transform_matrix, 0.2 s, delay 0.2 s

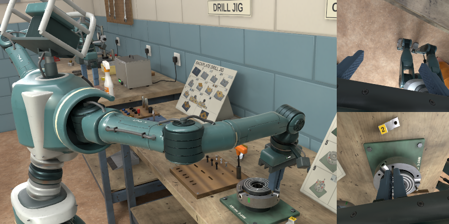R 443 -516 107, 0 21 -98, -100 3 0, 5. L 269 318 312, 0 0 -100, 0 -100 0, 110. Base. Camera -267 -1118 628, 51 80 -31, 83 -55 -7
right matrix: -0.026 -1.000 0.004 0.443 -0.977 0.026 0.210 -0.516 -0.210 0.001 -0.978 0.107; gripper: 0.005
left matrix: 1.000 0.002 0.002 0.269 0.002 -1.000 -0.002 0.318 0.002 0.002 -1.000 0.312; gripper: 0.110
base: 0.000 0.000 0.000

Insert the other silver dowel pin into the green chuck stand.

right matrix: -0.027 -1.000 0.007 0.443 -0.978 0.028 0.208 -0.516 -0.208 -0.001 -0.978 0.104; gripper: 0.000
left matrix: 1.000 0.002 0.001 0.269 0.002 -1.000 -0.002 0.318 0.001 0.002 -1.000 0.312
